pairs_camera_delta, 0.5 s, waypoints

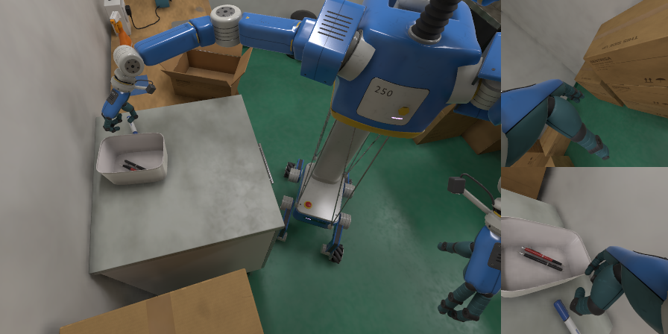R -424 -137 895, -4 51 86, -70 60 -39, 18, tips 17 23 107, 17 70 108, 7 43 74. L 369 208 502, -4 51 86, 30 -81 50, 96, tips 15 12 123, 21 -106 124, 4 -106 125. Base. Camera 1731, 4 -51 -86

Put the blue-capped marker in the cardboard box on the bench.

R: position x=-29 y=-28 z=+99 rotation rx=-0.6 ry=+8.8 rz=+14.6 thumb thumb_x=+0 thumb_y=+0 thumb_z=+0 index index_x=+0 index_y=+0 index_z=+0 middle middle_x=+0 middle_y=+0 middle_z=+0 | L: position x=-1 y=+0 z=+0 rotation rx=+0.0 ry=+0.1 rz=+0.0 | base forward=+0 left=+0 turn_left=+0.0
